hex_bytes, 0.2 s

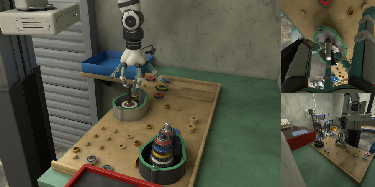R -24 406 936, 2 100 -1, -24 -1 -97, 40, tips 0 -28 147, 110 -36 132, 17 23 147, -16 23 146, -109 -35 133. Base. Camera 527, 0 43 90, 100 0 0

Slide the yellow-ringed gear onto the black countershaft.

85073762D8117E6890AA28007A480A7F780380783484080B7C6845800800800800800800800
